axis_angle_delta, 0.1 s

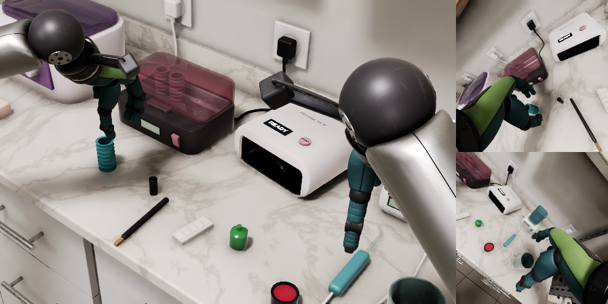R 517 -149 264, 0 0 -100, 98 21 0, 96, tips 15 -12 123, 23 106 124, 6 106 125, -10 41 66, -21 39 60. L 560 317 149, 0 1 -100, -97 -24 0, 47, tips 15 -17 124, 24 -79 125, 6 -80 125, -10 -40 65, -21 -39 59. Camera 21 -349 709, 63 51 -59, 64 -77 2

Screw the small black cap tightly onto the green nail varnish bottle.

right position: 0.0 0.0 0.0; thumb: 0.0 0.0 0.0; index: -0.1 0.0 0.0; middle: -0.1 0.0 0.0; ring: 0.0 0.0 0.0; little: 0.1 0.0 0.1
left position: 1.3 -1.8 -4.3; rotation: -0.30 -0.42 0.86 0.5; gripper: 5.0; thumb: -0.1 0.3 0.0; index: 0.0 -0.1 0.0; middle: 0.0 0.1 0.0; ring: 0.0 0.0 0.0; little: 0.0 0.0 0.1
